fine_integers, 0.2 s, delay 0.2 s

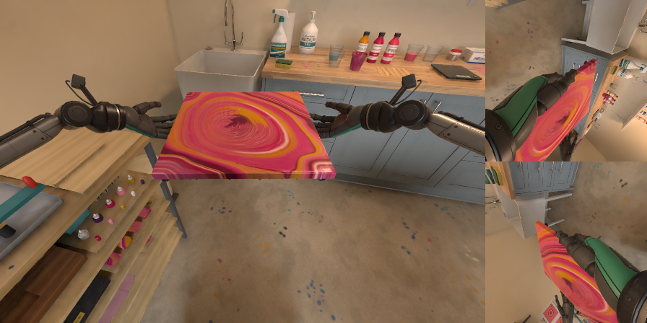R 634 -192 223, 52 84 14, 43 -11 -90, 15, tips 69 88 87, 30 114 118, 6 122 125, -19 114 119, -42 97 103. L 634 187 221, 50 -85 14, -43 -11 89, 17, tips 69 -87 87, 30 -115 118, 6 -123 125, -19 -115 119, -43 -98 102. Base. Head 0 38. Camera 126 0 489, 73 0 -68, 0 -100 0
63372,-19243,22300,-14788,820,-8088,1534,6865,8798,8686,3004,11440,11796,580,12224,12498,-1881,11448,11947,-4218,9733,10264,63391,18743,22132,14776,666,7980,1653,6887,-8730,8654,2962,-11490,11814,563,-12275,12476,-1905,-11455,11909,-4275,-9834,10227,0,0,0,-9,6633

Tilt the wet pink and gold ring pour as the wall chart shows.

63300,-19186,22419,-14782,825,-8080,1366,6872,8772,8700,2993,11375,11809,630,11989,12662,-1875,11449,11946,-4219,9635,10392,63314,18734,22254,14762,655,7972,1392,6882,-8725,8662,2960,-11391,11866,635,-11899,12585,-1900,-11460,11905,-4234,-9684,10272,934,-179,48,-15,6632
